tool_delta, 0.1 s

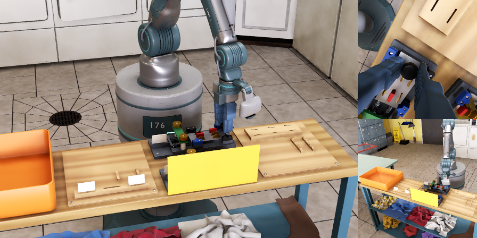R 154 867 1507, 0 100 0, 49 0 -87, 26. Base. Camera 1725, 0 48 87, 100 0 0

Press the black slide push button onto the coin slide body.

R500500497500500500474 B500500500
